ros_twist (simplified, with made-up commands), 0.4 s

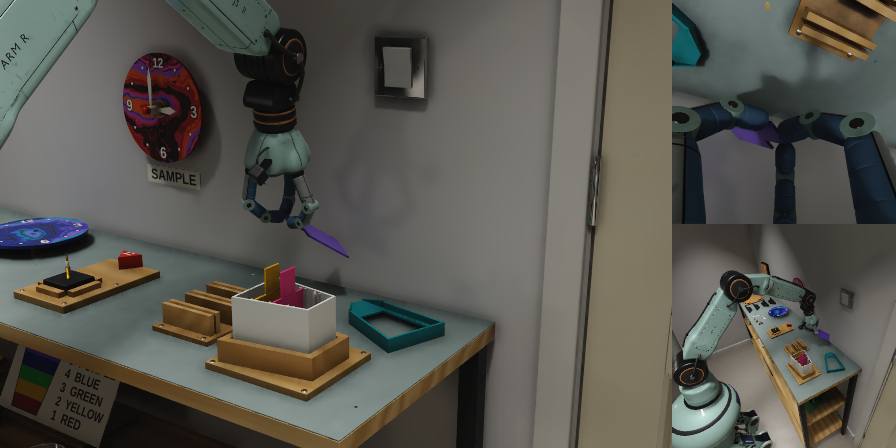R 615 -26 132, 19 6 -98, 30 95 11, 17, tips 0 -23 133, 3 2 130, -20 13 133. Base. Camera -447 -603 472, 87 40 -27, 42 -91 -1

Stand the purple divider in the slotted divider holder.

twist: {linear: {x: 0.015, y: 0.072, z: 0.022}, angular: {x: 0.28, y: -0.23, z: -0.67}}
gripper: {position: 0.003}
thumb: {thumb_x: 0.000, thumb_y: 0.000, thumb_z: 0.000}
index: {index_x: 0.000, index_y: 0.000, index_z: 0.000}
middle: {middle_x: 0.000, middle_y: 0.000, middle_z: 0.000}
cmd_vel: {linear: {x: 0.000, y: 0.000}, angular: {z: 0.000}}
